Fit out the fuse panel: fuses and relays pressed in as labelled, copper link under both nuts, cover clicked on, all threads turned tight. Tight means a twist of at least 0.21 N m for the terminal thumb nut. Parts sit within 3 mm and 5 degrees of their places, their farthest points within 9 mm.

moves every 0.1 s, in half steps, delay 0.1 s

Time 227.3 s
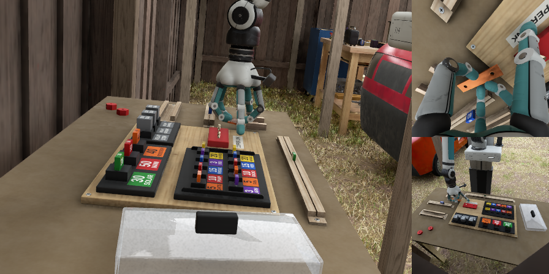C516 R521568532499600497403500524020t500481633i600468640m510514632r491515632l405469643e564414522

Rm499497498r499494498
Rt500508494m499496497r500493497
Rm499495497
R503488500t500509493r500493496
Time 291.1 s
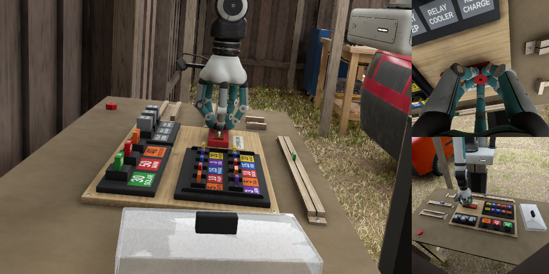C516 R511563508500600500595500532024t500482646i517493647m513515647r488518647l481495646e549406513

R501496501500496500500m500501500r500501500
Rt500499499i501500499m500501499r500501499l499500499
R503498503500490500500m500500499r500500499
R503498503500452500500t500496499i503499499m502503499r498503499l497499499
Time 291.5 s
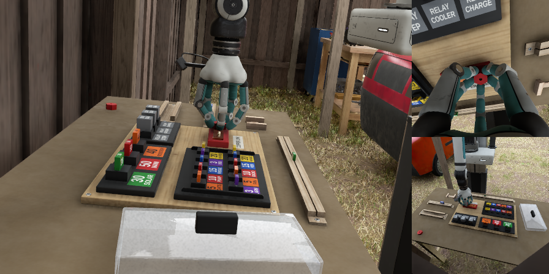C516 R510563508500600500594500534028t500480646i519493647m514517647r487519647l480494646e549406513

R501498501500414500500t500493500i507498500m503505500r496505500l494498500
R501498501500398500500i506499500m502504500r497504500l493498500
R501498501499394501500r499501500l495498501
R501498501499392501500t500499501l499499501
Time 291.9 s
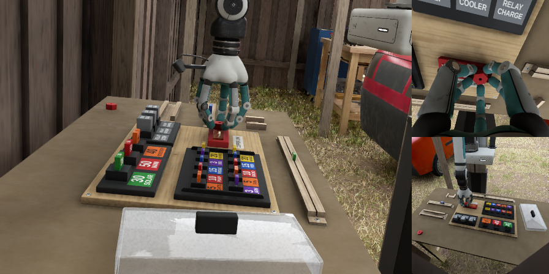C516 R510563508500600500557500582038t500474646i524491647m516521646r484523647l474492646e549406512

R503498503500392500500l501500501
R501498501500392500500
R501500501500394500500r500499500
R501500501500394500500l501500500
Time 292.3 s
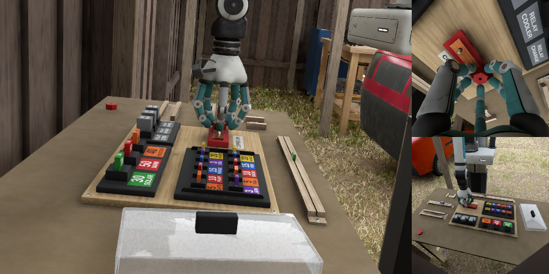C516 R510563508500600500482500598038t500473647i525492647m516521646r484522646l474492647e549406512

R501498501500392500500
R501498501500392500500
R503498503500392500500
R503498503500394500500
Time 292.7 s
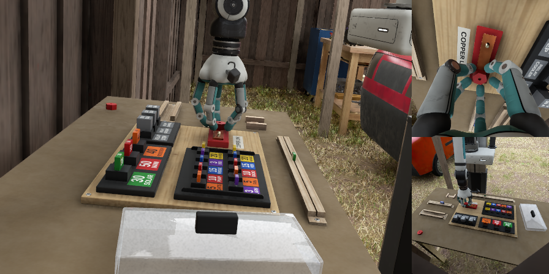C516 R510563508500600500417500556037t500473647i525492647m516521646r484522646l474492647e549406512

R501498501500394500500
R501498501500392500500
R501498501500392500500
R503498503500394500500
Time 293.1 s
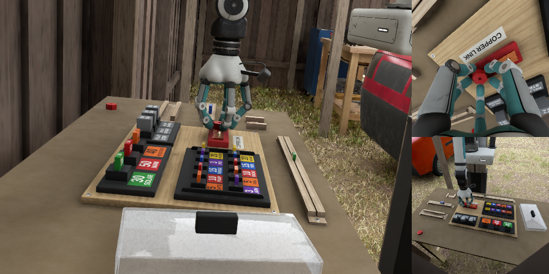C516 R511563508500600500402500481037t500473647i525492647m516521646r484522646l474492647e549406512

R503498503500394500500
R501498501500392500500
R501498501500392500500
R501498501500392500500
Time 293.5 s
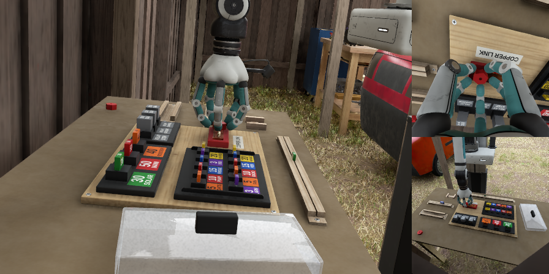C516 R511563508500600500444500417037t500473647i525492647m516521646r484522646l474492647e549406512

R501498501500394500500
R501498501500394500500
R501500501500392500500
R503500503500392500500
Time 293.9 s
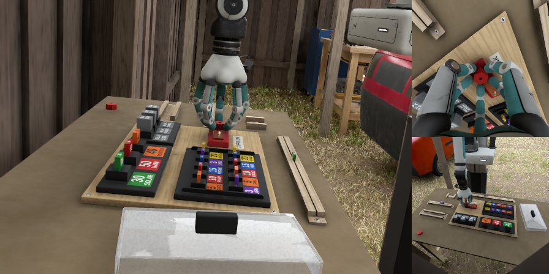C516 R510563508500600500520500402037t500473647i525492647m516521646r484522646l474492647e549406512

R503498503500392500500
R503498503500394500500
R501498501500394500500
R501498501499394501500
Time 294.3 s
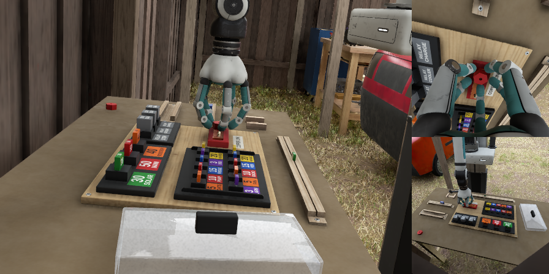C516 R511563508500600500583500445037t500473647i525492647m516521646r484522646l474492647e549406512

R501498501499420501500
R503498503500462500500
hold
R501498501
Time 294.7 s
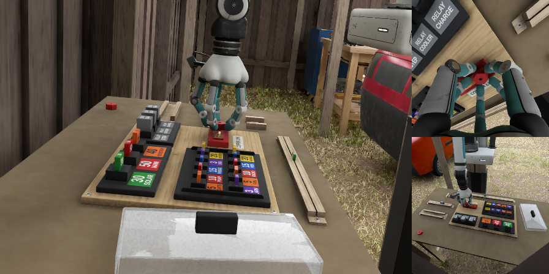C516 R511563508500600500599500488037t500473647i525492647m516521646r484522646l474492647e549406512

Rt500501500l501500500
Rt500505500i496501500m497498500r502497500l504501500
Rt500506500i495502500m497497500r503496500l505502500
R501498501500504500500t500506500l505502500
R501498501500506500500t500506500i495502500m497496500r503496500l506502500
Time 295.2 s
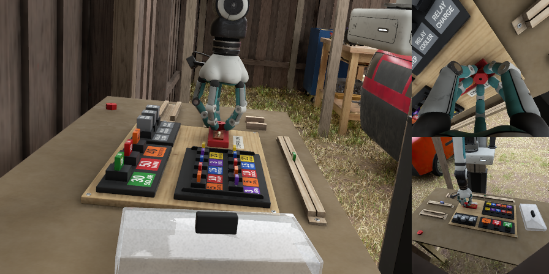C516 R510563508500600500599500487029t500478647i522493647m514519647r486519646l478493647e549406512

R501498501500532500500t500501500i495502500m497496500r503496500l506502500
R503500503499570501500t500500499i499500499m497496500r503496500l506502499
R504500501499598501500t500505497i495502497m498497498r502497498l505501497
R503500503500606500500t500511495i490504494m494493494r504492494l512501493
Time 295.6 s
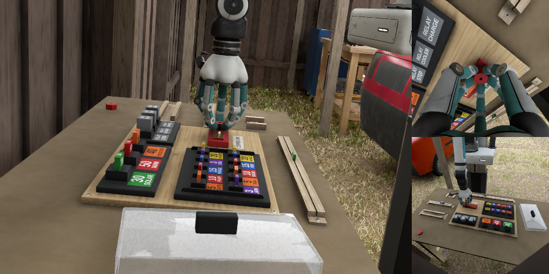C516 R511563508500600500584500446025t500479647i520493647m513516647r490517647l480497648e549406512

R500498503500608500500t500515493i484506491m490488491r507486491l520500489
R501498501500608500500t500511495i488506494m489492493r505487493l516500492
R503498500500608500500t500510495i487508493m486491492r507487493
R503496500500608500500t500511495i486508492m485490491r508487492l515502492
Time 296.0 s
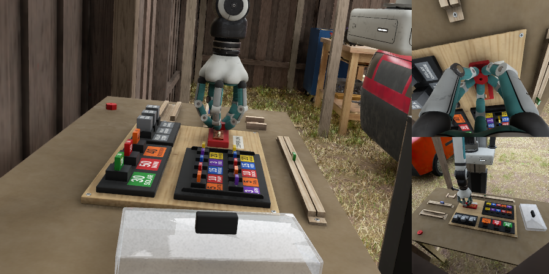C516 R510563508500600500521500402023t500482646i518492646m515515646r489516646l483495646e549406512

R503496500500608500500t500513494i484509491m483488490r509485491l517502491
R501498501499608501500m483489490
R503498500499608501500i485510490l518501490
R501496499500610500500i486512491m480491490l518499491
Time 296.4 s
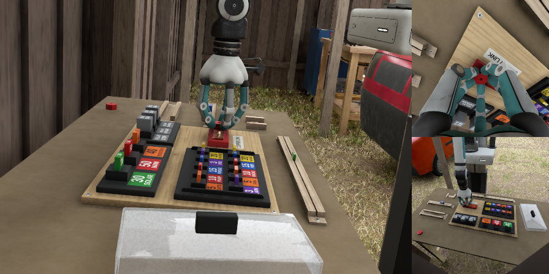C516 R511563508499600500446500416023t500482647i517490646m517514646r491517646l483497646e549406512

R501496499499606499500
R501496499499580501500t500513493i488516491m477493489r505482491l519495491
R503498500500488500500i489518491m477492488r503482491l518493491
Ri488522490m482489489r500482492l516492492
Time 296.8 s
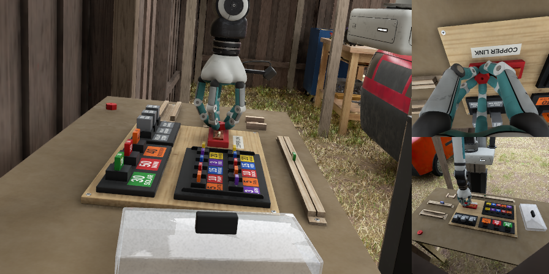C516 R511563509500600501417500444023t500482647i517488646m512517646r492517645l484498645e549406513

hold
Rm489485490r504484491l517495491
hold
R501498501500500500500m490484490r504483491
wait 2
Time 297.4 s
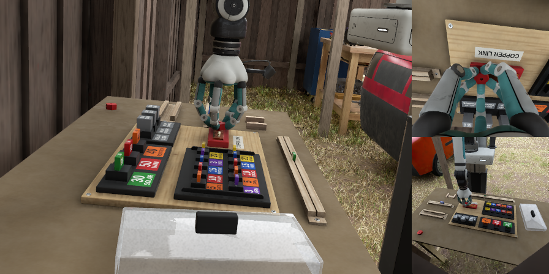C516 R511563509500600501422501437022t500482647i517490646m509518646r490516645l484496646e549406512

Rm491484490r503483491l517494491
R501498501500500500500
Rm492483490l517494492
hold
Rm493482490
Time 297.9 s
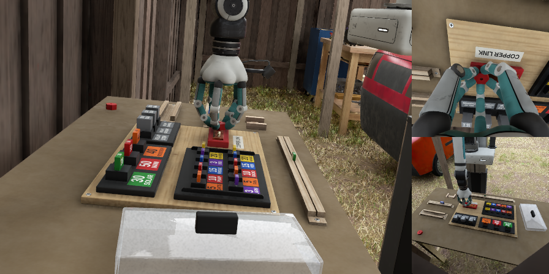C516 R511563509501600501423501436023t500481647i518489646m510518646r489515645l484494646e549406512

hold
Rt500507496i492508495m496491495r502492496l508499496
R503498500t500501500i499500500m499500500r501500500l500501500
Rt500499500i501500500m500501500r500501500l499500500
Rr500501500
R503500500499500501500t500499499i501501499m501500499r499500499l500499499
R503500500499496501500i502501500m501501500r499501500l499499500
R503498500500486500500t500495500i505500500m504504500r497504500l495498500
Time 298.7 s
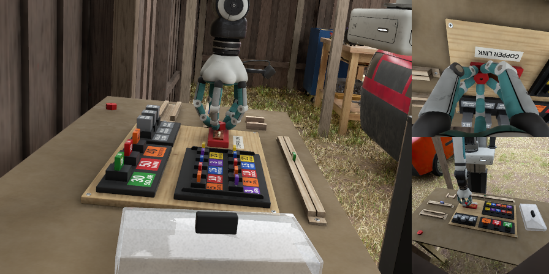C516 R511563509500600500423500436027t500479647i519488646m510520646r488516645l482494646e549406512

R503498500500474500500t500492499i508502500m506504500r495507500l493497500
R501498501500464500500t500494499i506502500m505503500r496506500l493497500
R501498501500460500500t500497500i503502500m503500501r498503501l496499501
R500498500500460500500i501502500r500500501
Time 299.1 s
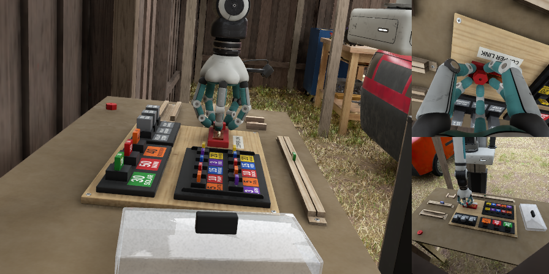C516 R511563508500600501441501419040t500473646i525490646m516523646r483522646l475491646e549406512

R500498500500460500500t500501500i500501500r501499501
R501498501500460500500t500501500
R503498500500462500500m500499500
R503498500500470500500
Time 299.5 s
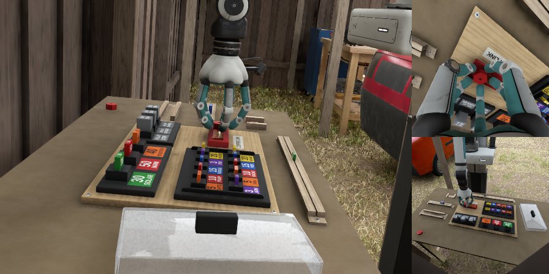C516 R511563508500600501467501406038t500473646i526491646m516522647r484522647l474492647e549406512

hold
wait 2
Rt500503500i497501500m497497500r502497500l504501500
Rt500505500i496502500m497496500r503496500l505502500
R501498501500504500500t500505500m497495500r503496500l506502500
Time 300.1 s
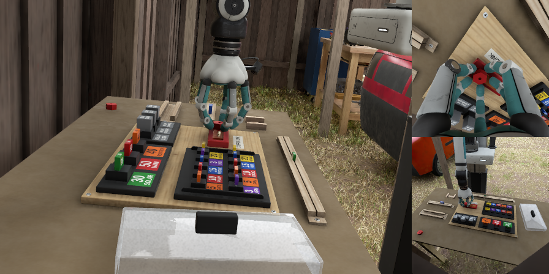C516 R511563508500600501473501404035t500475647i525492646m515521647r485520647l476492647e549406512

R501498501500512500500t500505500i496502500m497495500r503496500l506502500
R501498501499546501500t500505500i496501500m497495500r503496500l501500499
R501498501499582501500t500500499i496501500m496495500r503496500
R503498503500602500500t500499499i495501500m499500499r500499499
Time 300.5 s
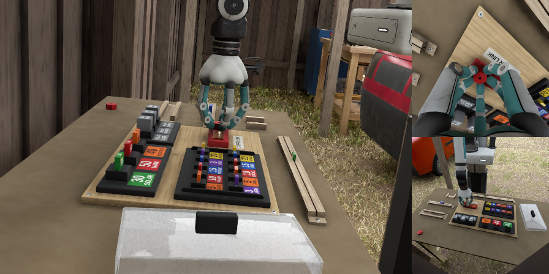C516 R511563508500600501451501413026t500479647i520493647m513516648r488517647l479494647e549406512

R501498501500604500500t500506497i495503497m493495496r504494496l508503497
R501500501500604500500t500511496i489505494m490490492r507489493l515505494
R501500501499606501500t500516493i484506490m489485490r510485490l521506490
R503498503500606503500t500515493r508484490l522502489
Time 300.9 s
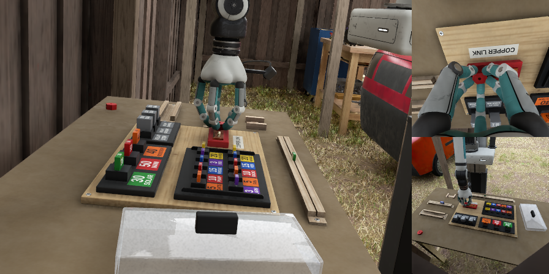C516 R511563508500600501404501471022t500480647i517493646m512513646r491517646l479498647e549406512

R503498503500606500500i487508492m487489491r504482491l523496489
R503498500500606500500i488511492m483492491r500480492l523490490
R501496501500606500500i490515492m480496491r495479492l524484489
R501496501500592503500i493518493m478498492r491476492
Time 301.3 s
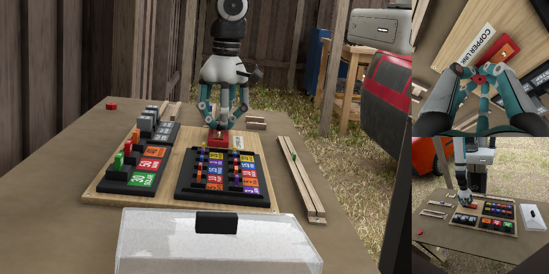C516 R511563508501600501411500545023t500481647i513488644m517506645r501520644l480501646e549406512

R501496504499566501500i496520493m478502493
R503498503500494500500
Rt501512493i490505493m481505496r489478493l527487488
Rt501514492i490498495m487501496r490481494
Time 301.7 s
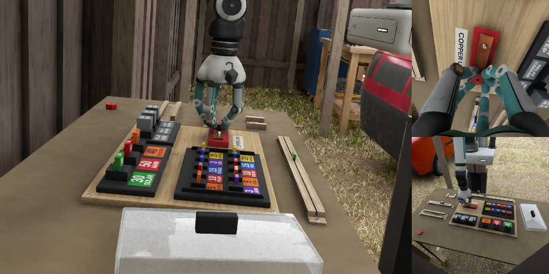C516 R509563507500600501422499563018t500480647i515502642m509510644r499517644l476499647e549406512

Rt501514492i490494496l528491487
hold
R501498501500500500500i491495497m490500497
hold
Ri490496496m495493495r494483495l528493486
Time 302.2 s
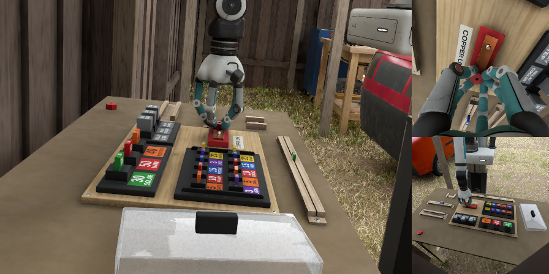C516 R509563508500600501422499563019t500478647i514498643m505512644r492515646l476497648e549406512

Ri489496495m498491495r499487495
R501498501
Ri489496495m499492496r500488495l528494486
hold
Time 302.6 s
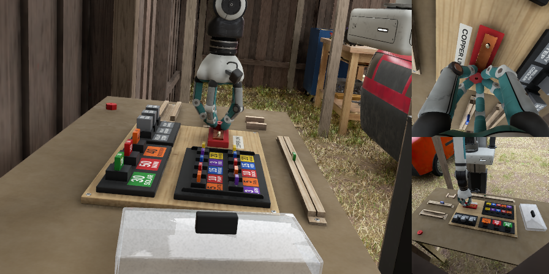C516 R509563508500600501422499563019t500477647i513496643m505511644r489513646l476497648e549406512

Rt500517491i489495495m499494497r501490495l528495486
hold
R501498501
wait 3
R503498500t500512495i493499497m499496498r501494498l519500492
R510500498t500503499i498499500m500499500r500499500l505499499
R514500500t500499500i501500500m500501500r499500500l500499500
R514502500499500499500m501500500r499500500l500499500
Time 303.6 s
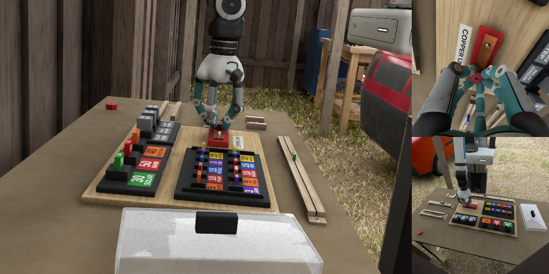C516 R509563508499600501422499563021t500477648i515497644m506512644r489515647l475498648e549406512

R511502500t500498500i501499499m501500499r499499499l499498500
Rt500498500r499499499
Rt500496500i503498500m502501499r498501499l497497500
Rt500494499i509495501m507507500r494506499l495495499
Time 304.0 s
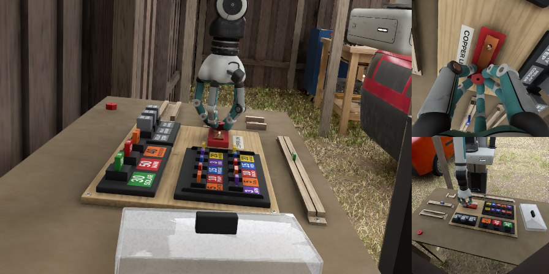C516 R510563508500600501422500563026t500474648i517496644m508515644r488517646l474496648e549406512

Rt500496499i511495502m510509501r494507499l497496499
Ri508496503m511510502r494507500l499497499
Rt500501500m505505502r498503501l501498499
Rt500501500i502499501m501501501r500501501
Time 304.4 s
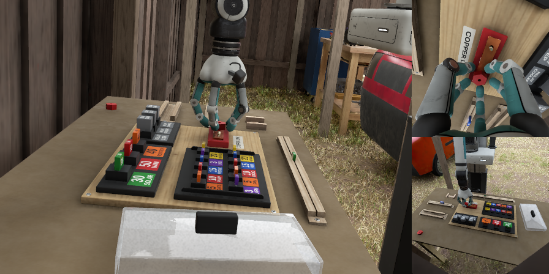C516 R510563507500600501422500563044t500471647i526491646m518524646r482524646l472492647e549406512

Ri501500500r501499501
hold
R501496501
R501494501
R503486503
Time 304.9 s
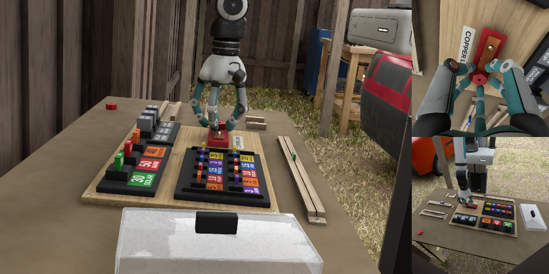C516 R510563507500600501422500563042t500471647i527491646m517523646r483523647l472491646e549406512

R503472503
R499456504500498500500
R489448511500490500500
R479450521500482500500
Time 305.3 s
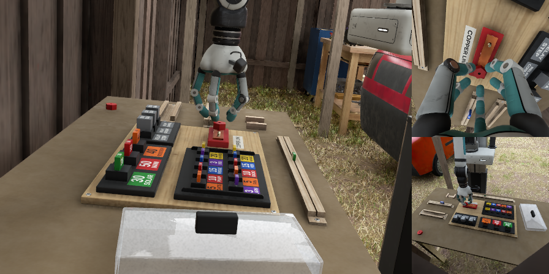C516 R509555508500600501420500560041t500471647i527491646m517523646r483523647l472491646e555401513

R468466533500472500500
R461484540500466500500
R457496542500464500500
R457498542500462500500
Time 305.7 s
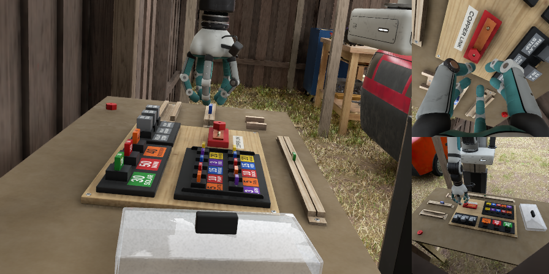C516 R501550516500600501409500540041t500471647i527491646m517523646r483523647l472491646e555401517

R459498541500462500500
R459498541500464500500
R457498542500464500500
R457500542500462500500
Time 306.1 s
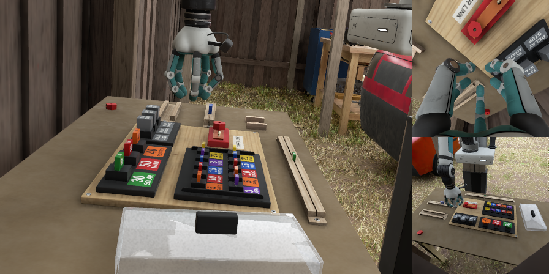C516 R492550524501600500401501514041t500471647i527491646m517523646r483523647l472491646e551405522

R458500540499462501500
R459498541499464501500
R459498541500464500500
R457498542501464501500
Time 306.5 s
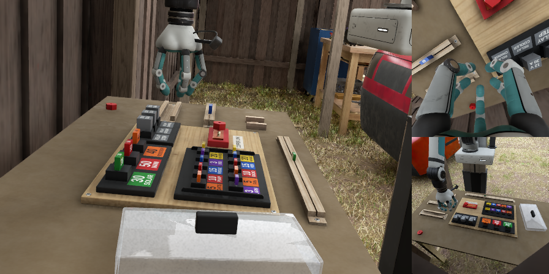C516 R482550533500600500401500486041t500471647i527491646m517523646r483523647l472491646e547409526

R457500542501462501500
R457498542500462500500
R458498540500464500500
R458498540499464501500
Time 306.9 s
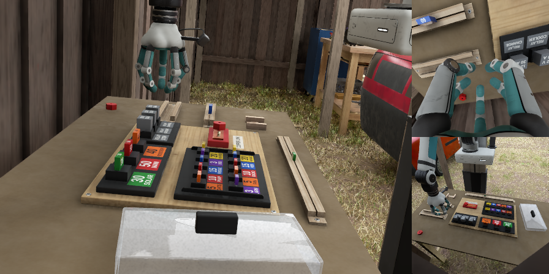C516 R473551541501600500409501460041t500471647i527491646m517523646r483523647l472491646e542414530

R458500540499462501500
R458500540500462500500
R457498542501464501500
R457498542501464501500
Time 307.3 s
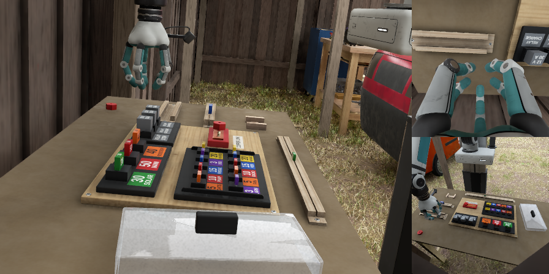C516 R463551550501600500423500436041t500471647i527491646m517523646r483523647l472491646e538421534

R458498540500464500500
R458498540500462500500
R458498540499462501500
R458500540499464501500
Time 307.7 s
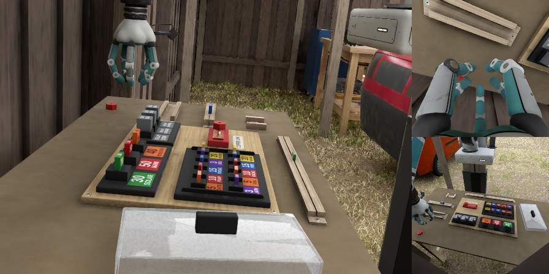C516 R453551558501600499444500417041t500471647i527491646m517523646r483523647l472491646e534429538

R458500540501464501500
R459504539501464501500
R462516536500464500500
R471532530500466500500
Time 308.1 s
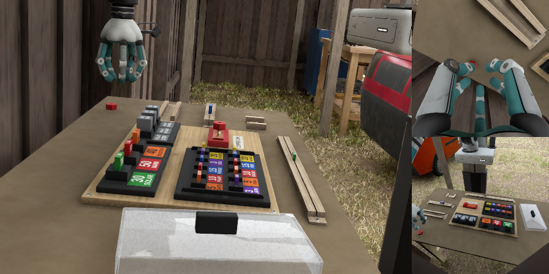C516 R444552567501600500468500405041t500471647i527491646m517523646r483523647l472491646e530441542

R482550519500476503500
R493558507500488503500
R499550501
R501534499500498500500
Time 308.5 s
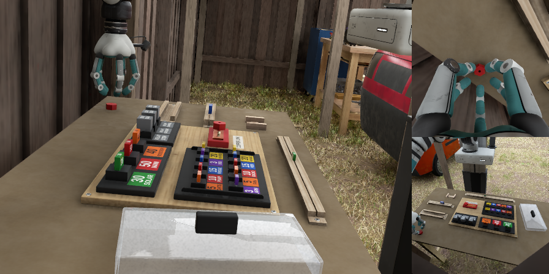C516 R442564569501600499479500402041t500471647i527491646m517523646r483523647l472491646e528453544

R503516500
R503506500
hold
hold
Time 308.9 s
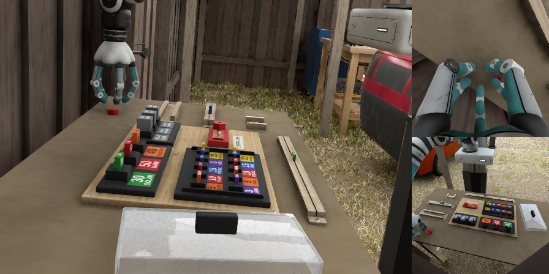C516 R442566569501600499480499402041t500471647i527491646m517523646r483523647l472491646e527455544

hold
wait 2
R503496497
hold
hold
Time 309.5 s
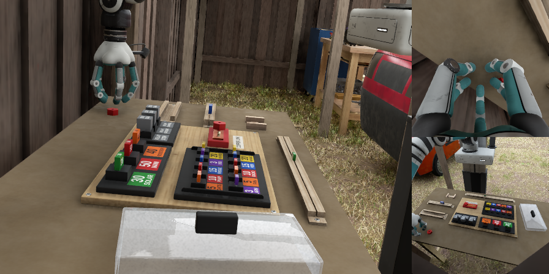C516 R442566569501600499480500402041t500471647i527491646m517523646r483523647l472491646e527454544

hold
R503482500
R503466497
R504458487501490501500
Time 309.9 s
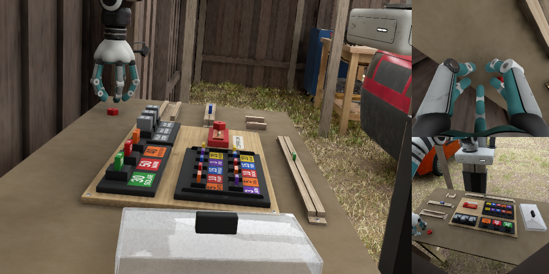C516 R442563569501600499480500402041t500471647i527491646m517523646r483523647l472491646e528451544

R507466476500478500500
R509476465500470500500
R512488456500468500500
R511498452500466500500
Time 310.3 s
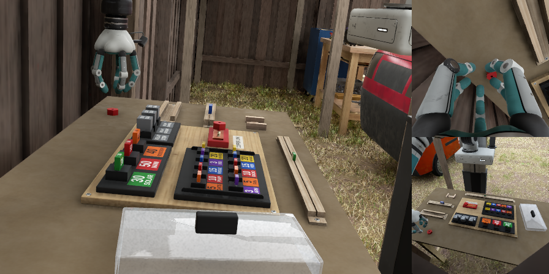C516 R443558562500600500499500400041t500471647i527491646m517523646r483523647l472491646e529444540

R509506456500468500500
R508516466500470500500
R507526476500474500500
R505530486500484500500
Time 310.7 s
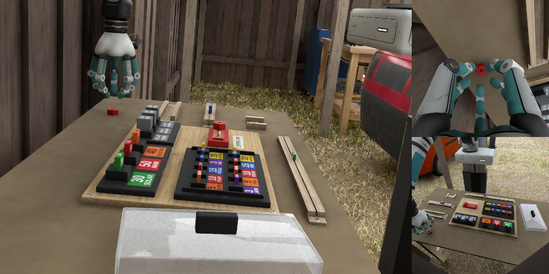C516 R444561554500600500521500402041t500471647i527491646m517523646r483523647l472491646e528443536

R503526494
R503516500
R503508503
R501500501
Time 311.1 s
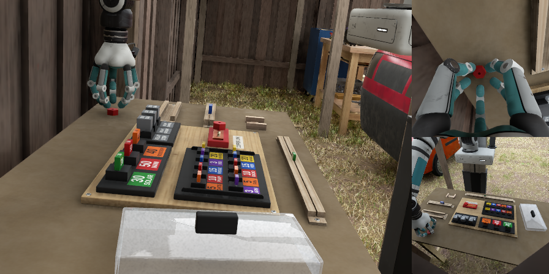C516 R444566553500600500524500403041t500471647i527491646m517523646r483523647l472491646e527446536

hold
hold
R500508500
R500516500499500501500
R500520500
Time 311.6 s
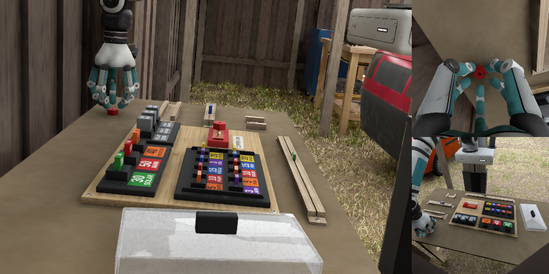C516 R444567553500600500524500403041t500471647i527491646m517523646r483523647l472491646e527447536

R501516501
R503510500
R503502500
R503500500
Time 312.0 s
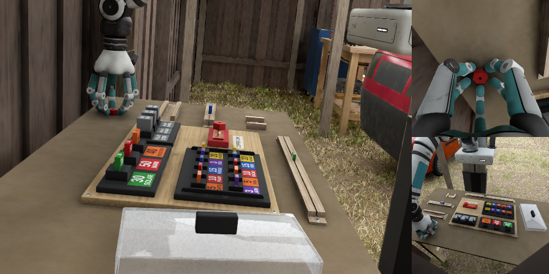C516 R444570553500600500524500403041t500471647i527491646m517523646r483523647l472491646e526449537

hold
hold
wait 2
Rt500504500i497501500m498498500r503497500l503501500
R500498500500502500500t500505500i496501500m497497500r504496500l504501500
